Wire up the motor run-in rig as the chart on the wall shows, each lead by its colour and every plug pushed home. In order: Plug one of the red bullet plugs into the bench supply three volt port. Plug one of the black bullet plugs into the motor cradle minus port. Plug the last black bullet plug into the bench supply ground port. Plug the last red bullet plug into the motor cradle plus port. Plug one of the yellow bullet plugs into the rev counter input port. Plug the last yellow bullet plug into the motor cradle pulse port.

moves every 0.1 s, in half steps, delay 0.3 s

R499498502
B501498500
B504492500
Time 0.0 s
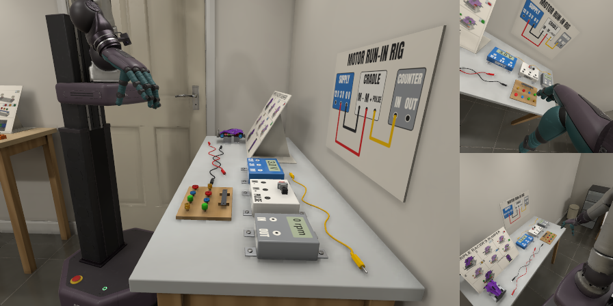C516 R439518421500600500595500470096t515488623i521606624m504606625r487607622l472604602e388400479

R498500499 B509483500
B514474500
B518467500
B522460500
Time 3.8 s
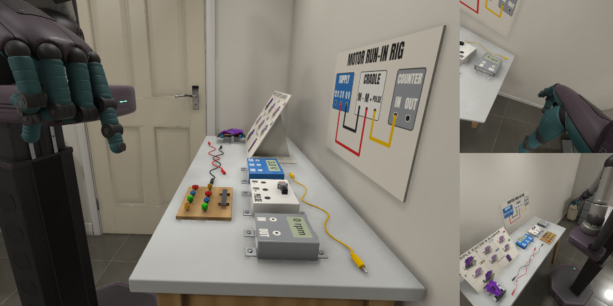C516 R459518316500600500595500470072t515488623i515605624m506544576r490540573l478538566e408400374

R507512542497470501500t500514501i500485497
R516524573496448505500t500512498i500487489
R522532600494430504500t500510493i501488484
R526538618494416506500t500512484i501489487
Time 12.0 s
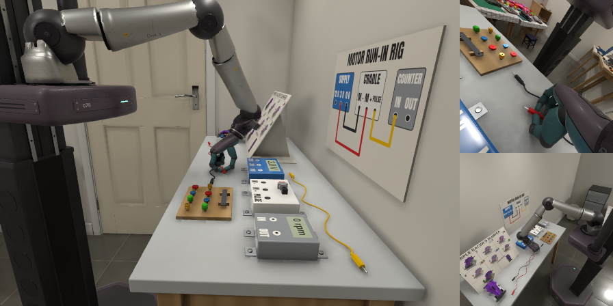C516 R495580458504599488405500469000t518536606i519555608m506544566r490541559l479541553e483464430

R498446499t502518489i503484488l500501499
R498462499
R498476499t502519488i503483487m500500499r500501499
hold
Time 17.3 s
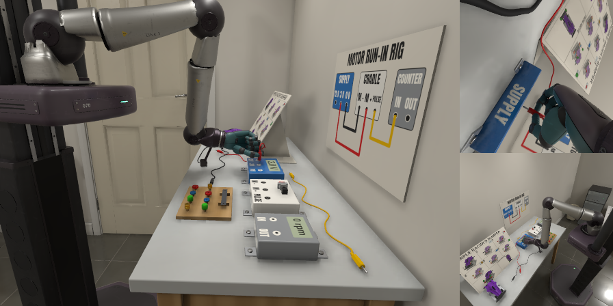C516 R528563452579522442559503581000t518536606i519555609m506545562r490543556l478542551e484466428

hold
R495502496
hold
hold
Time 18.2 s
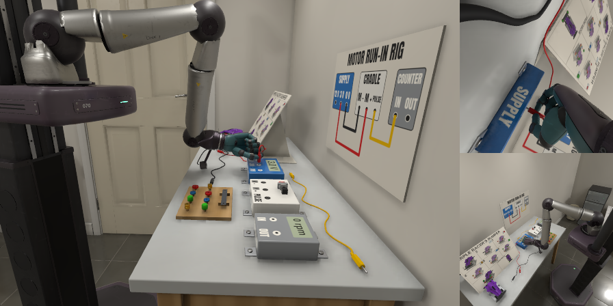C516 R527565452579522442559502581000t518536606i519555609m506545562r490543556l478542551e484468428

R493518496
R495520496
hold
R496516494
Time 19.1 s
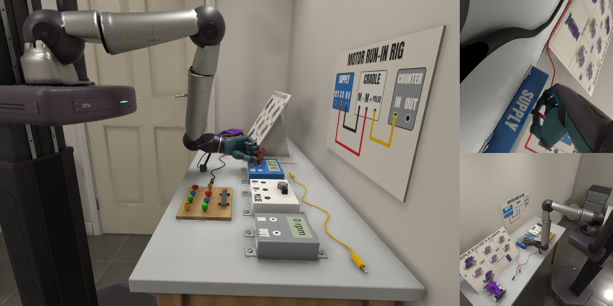C516 R527567452579522442559502581000t516536606i519556609m506545562r490543556l478542551e484471429

R497494497
R497492497
hold
hold
hold
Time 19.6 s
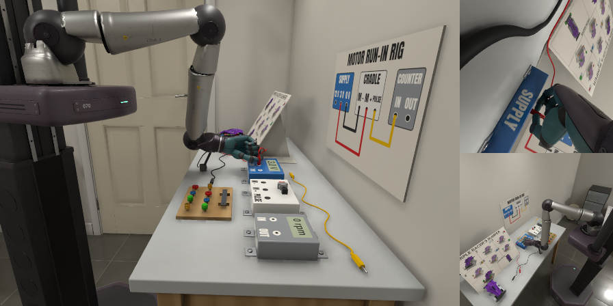C516 R527567452579522442559503581000t517536606i519555609m506545562r490543556l478542551e484470429

R497498497t502511494i502489493
R499500497t499500500i500499500
R499502497t500498500i500502500
Rt500496500i500504500
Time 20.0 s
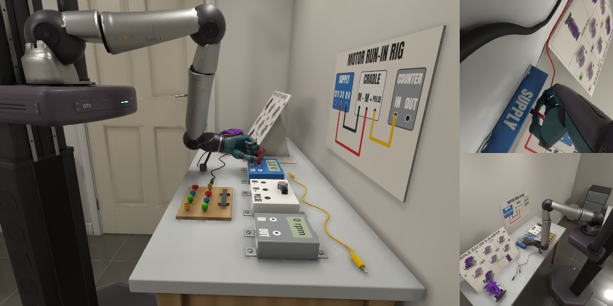C516 R527567452579522442559503581000t518536606i519555609m506545562r490543556l478542551e484470429

Rt500491500i499511499m500499503r500499502l500499501
R496498501t500491501i499512499m500499506r500496504l501498505
R479490512t500496500i499507499r500499505l501499504
R460478527499498502500i499501500m500500506r500499503l501498504
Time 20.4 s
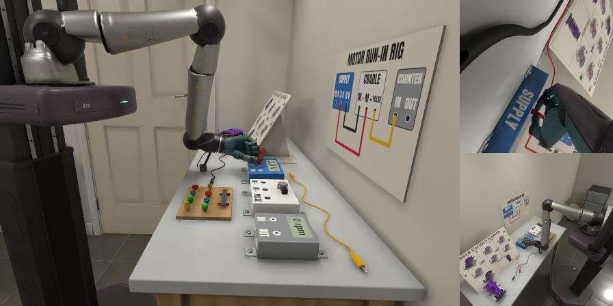C516 R527567451578522442559503581006t517531606i518561609m506544563r490543556l478542551e484470429

R439464532494488511500i500498500m500500506r500501504l501499504e491456510
R427456529488474523500l500499504e484424497
R432464509481458538500m500500503r500501503e483396469
R442482491477446551500r500500502e476380446
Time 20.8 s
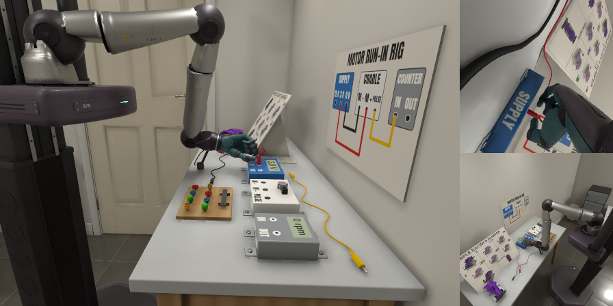C516 R522565455579523443557505582013t517527606i517567608m506543571r490541561l479539556e483467431

R451496477472438558500e471376429
R454504472471436562500r500499501l501500501e463380422
R454504472471434562500r500499501e457392418
R457504471471434562500
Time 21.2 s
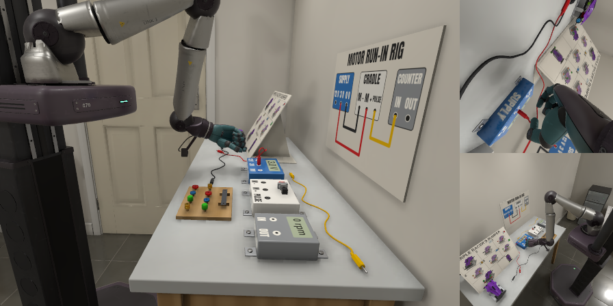C516 R512561456585538463528527592012t517528606i518566608m506543574r490541565l478539559e480449424

R459504472470434564500
R461504470470434564500
R463504471470434564500
R466504470470434564500
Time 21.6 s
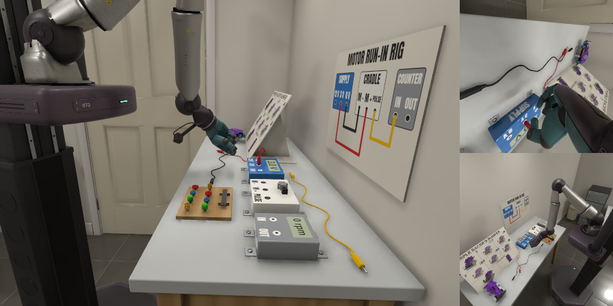C516 R505563454577563486480544588012t517527606i518566608m506543574r490540566l479539560e473433411

R468504470471434562500e515534435
R469504473471436562500e526548466
R467504479471436562500
R466506480470436564500
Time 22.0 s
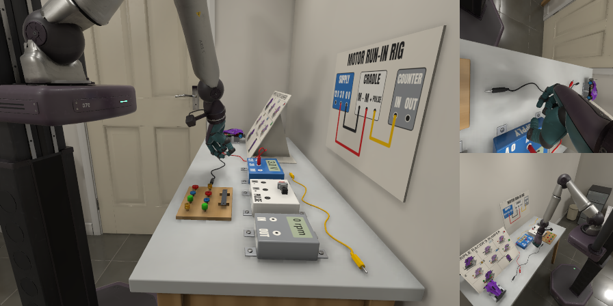C516 R498565450552585498435542563012t517527606i518566608m506543574r490540566l479539560e472432397

R468512483471436562500
R470518484472440558500
R477530488479454546500
R482538490486468531500
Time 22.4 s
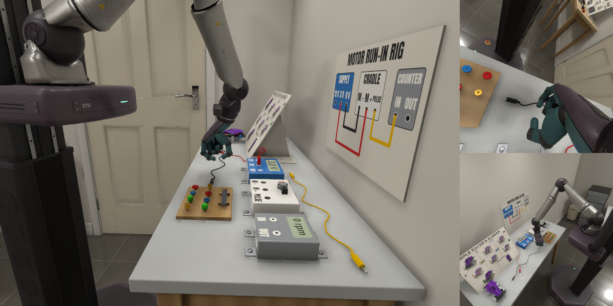C516 R491567447520598496406520527012t517527606i518566608m506543574r490540566l479539560e478442399

R489534494
R495520496496492507500
R497508497
hold
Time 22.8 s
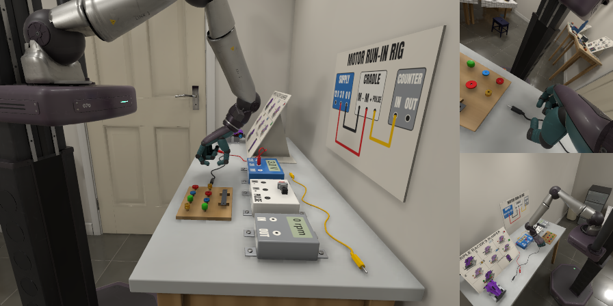C516 R487573445500599489400501504012t517527606i518566608m506543574r490540566l479539560e483454406

hold
hold
R498504493
R499510485
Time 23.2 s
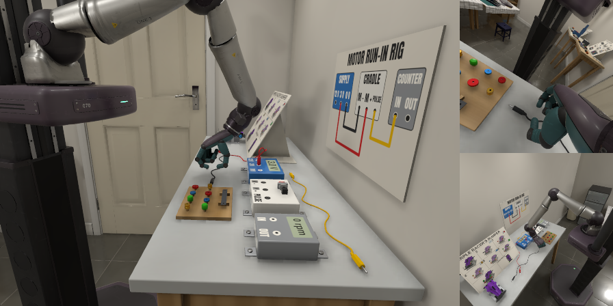C516 R487574444500599488400500503012t517527606i518566608m506543574r490540566l479539560e484455407

R498518474
R499524466
R497530465
R497534470
R496532480
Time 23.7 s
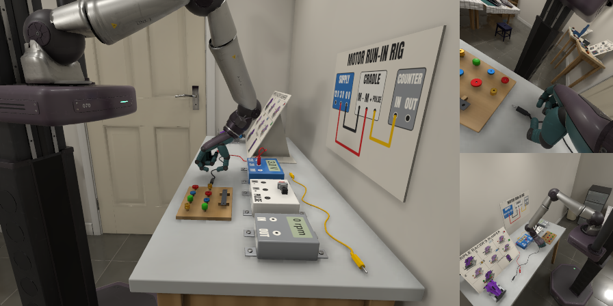C516 R487577441499599488400500503012t517527606i518566608m506543574r490540566l479539560e484457405

R497528489
hold
hold
hold
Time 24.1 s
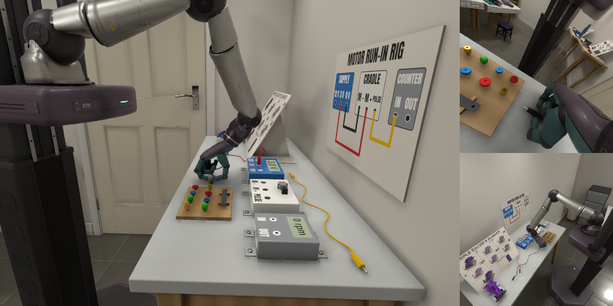C516 R487582437499599488400500503012t517527606i518566608m506543574r490540566l479539560e485461404

R501498498t500505500i500495500
R505496497500502500500
Ri500495500
Rt500502500i500495500
Ri501495500
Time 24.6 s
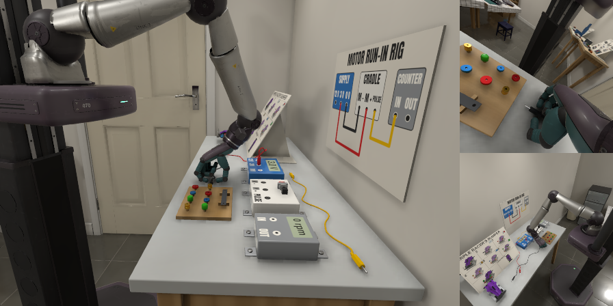C516 R487583437500599488400500503009t517530606i518564608m506543574r490540566l479539560e485461404

Rt500502500i501495500
Rt500503500i500495500
R498498499t500501500i500499500
Rt501506497i501493496m500500499r500500499l500500499
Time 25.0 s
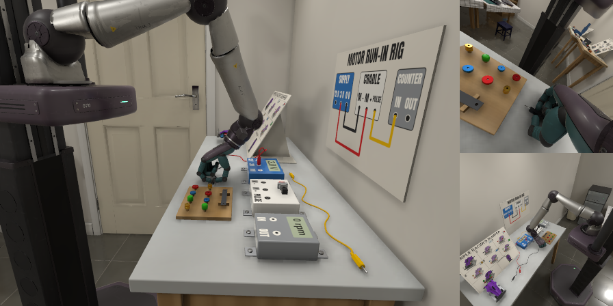C516 R488583437499599488400500504003t517533606i518558608m506543574r490540566l479539560e485461404

Rt501509494i502491493m500500497r500500497l500500497
Rt501505497i501494497
Rt500506497i501493497m500500497r500500497l501500497
Rt501507497m500500497r500501498l500501498
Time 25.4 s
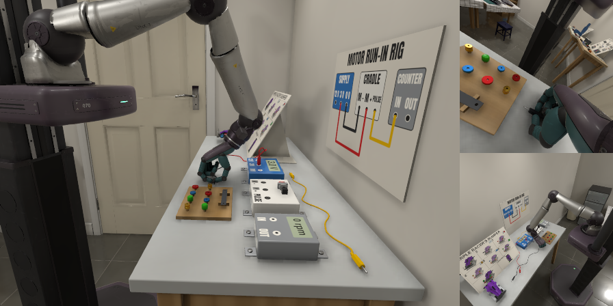C516 R488582437499599488400500504000t518535606i519555608m507543574r490540565l479539559e485461404

Rt501508497i502492496r500501498
R498496499t501509496i502491495m500500498l500501499
R498492499
R498480499t501511495i501490494r500500499
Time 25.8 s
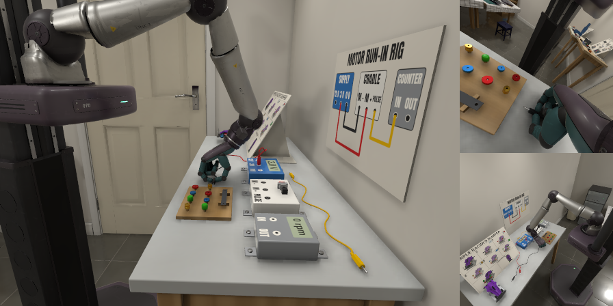C516 R488582437499599488400500504000t518535606i519555608m507543569r490541561l479539556e485461404

R498468499
R498452499t501512494i501488493m500501499l500500499
R497442497
R497440497t501513493i501487492m500500498r500501499
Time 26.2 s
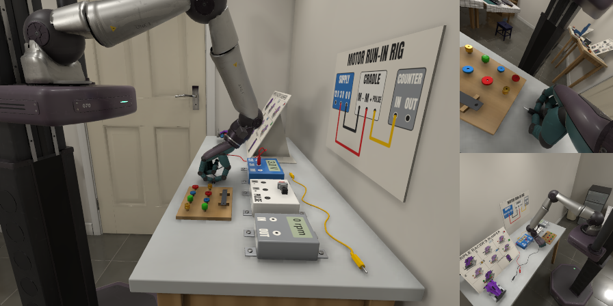C516 R488581437499599488400500504000t518535606i520555608m507543568r490541560l479540555e485459403

R498446499
R498462499t501514492i501486491m500500499r500501499l500501499
R498476499
Rt502515491i502485490m500500499r499500499
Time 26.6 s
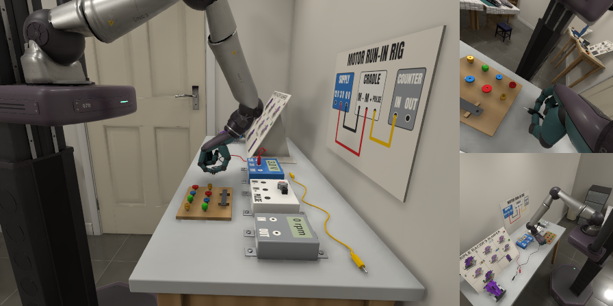C516 R488572437500599488400500504000t518535606i520555608m507544567r490542560l478540554e482452401

hold
Rt502517490i503484488m500500499r500500499l501500499
hold
hold
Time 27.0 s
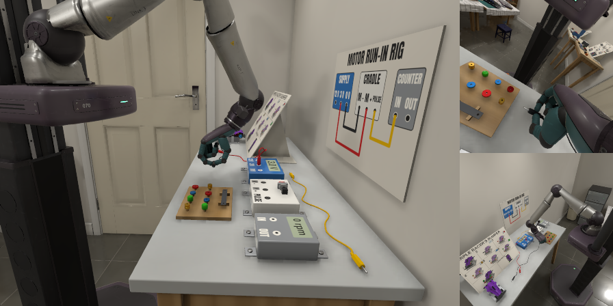C516 R488568437499599488400500504000t517535606i519555609m507544566r490542559l478541553e482450401

R504488495503510491500t503518489i504483487m500501499r500501499l500500499
R510476489507522479500
R519460481512538464500t503519488i504482486r500501499
R525450475518550453500
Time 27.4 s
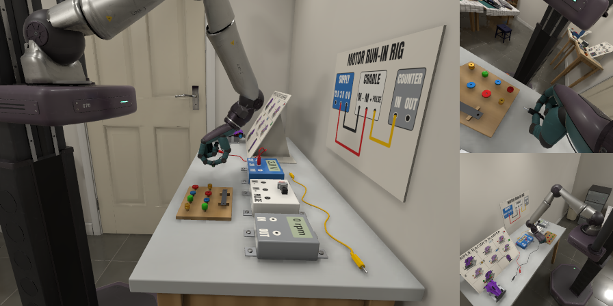C516 R488568437499599488400500504000t517535606i519555609m507544565r490542558l479541552e481449401

R530446472520560446500
R533448471521564442500
R535452471522566440500
R536456474522566440500
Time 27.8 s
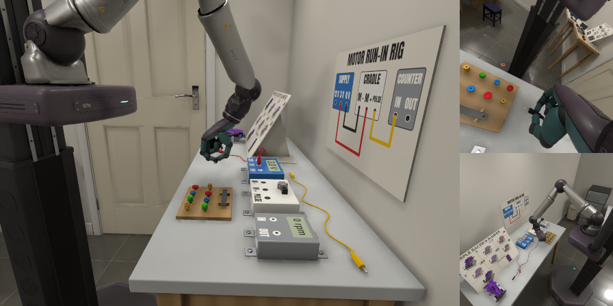C516 R492562434518598493406519527000t517535606i519555609m507545564r490543557l478541552e473435390

R536460474523566438500t503520488i505481486m500500499r499500499l500501499
R535466476523566438500
R537470477523566438500
R537474477522566440500e491482520
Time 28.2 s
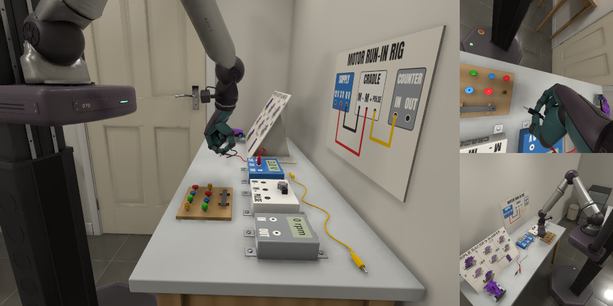C516 R500553430548587491434542562000t517535606i519555609m507545564r490543557l478541552e460422383

R539476477523566438500e513502523
R540480475523566438500
R542484476521566437500
R544488477520566439500
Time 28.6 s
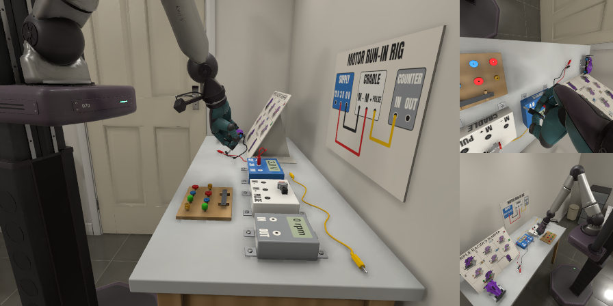C516 R507548426570568479480547586000t518536606i519555609m507545563r489543556l478542551e457418385

R543492478520566439500
R543498478520566439500
R544508477518566439500e590632528
R544518477516562444500e580640526
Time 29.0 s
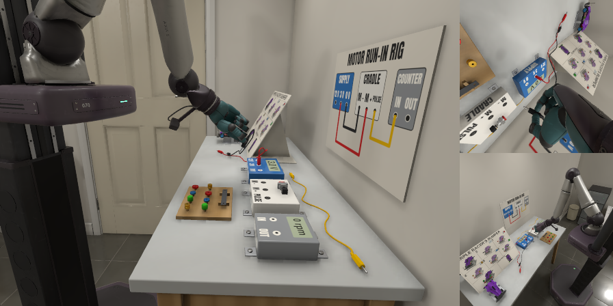C516 R516544421577546457529534589000t518536606i519555609m507545563r489543556l478542551e467427389

R537532477512546458500
R528540480507528473500
R515534486503514484500t503519488i505481484
R507520492
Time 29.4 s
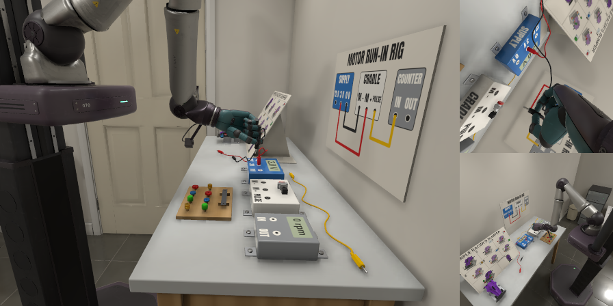C516 R523545416569528433568508573000t518536606i519555609m507545563r489543556l478542551e480448393

hold
hold
hold
hold
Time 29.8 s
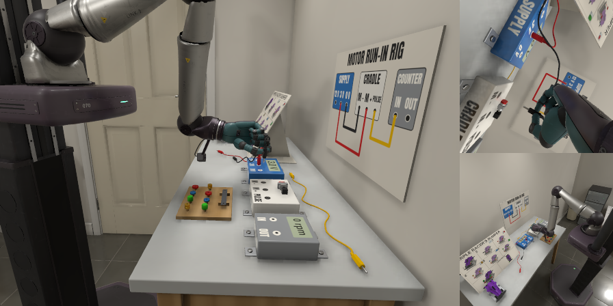C516 R526550414565523428574500567000t518536606i519555609m507545563r489543556l478542551e483455394

R498510499
R499524497497500501500
R499538497
R499546497495500503500
R497548497
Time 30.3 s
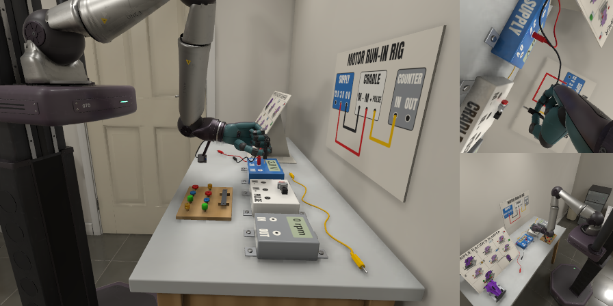C516 R526551414565523428574500567000t518536606i519555609m507545563r489543556l478542551e483457394

R497544497e510544508
R496536499497500501500e508538503
R498528499
R498520499
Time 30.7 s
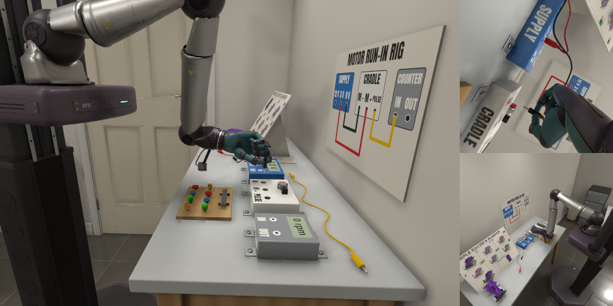C516 R526558413565522427574503567000t518536606i519555609m507545563r489543556l478542551e485464397

R498516499
R496512499
R494510498
hold
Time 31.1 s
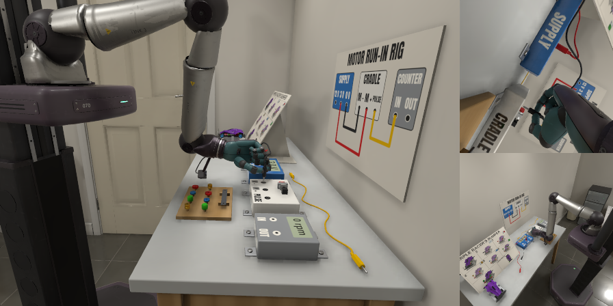C516 R526563413564522427574504567000t518536606i519555609m507545563r489543556l478542551e486468397

hold
R494504498
Rt502519489i505480484
hold
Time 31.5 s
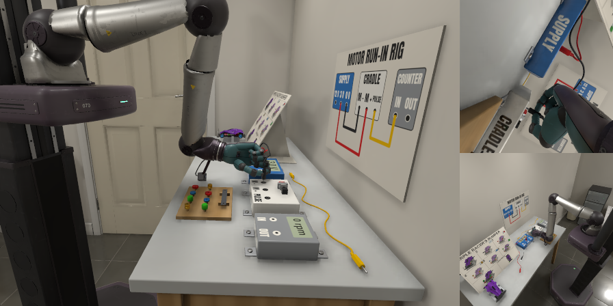C516 R526565413565522427574503567000t518536606i519555609m507545563r489543556l478542551e486470397

hold
hold
hold
R495500496
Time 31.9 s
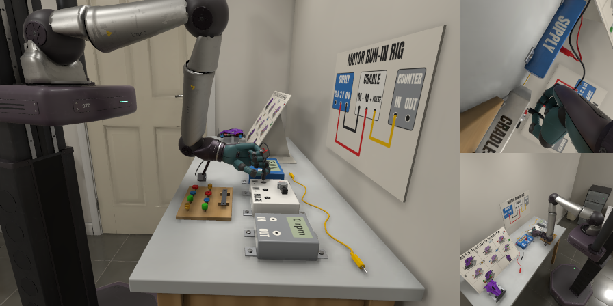C516 R526565414565522427574503567000t518536607i519555609m507545563r489543556l478542551e486470397

R493504496
R493508496
R493512496500500500500
R492516497
R492518497
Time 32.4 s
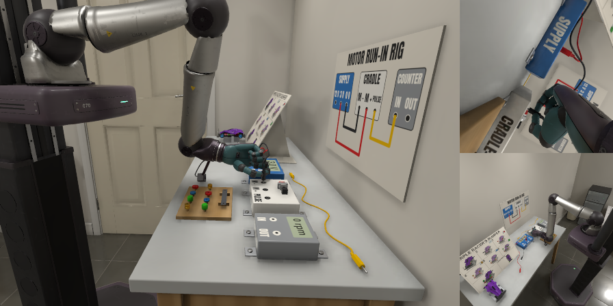C516 R526565413565522427574503567000t518536607i519555609m507545563r489543556l478542551e487470397

R493520496
R493520496
hold
hold
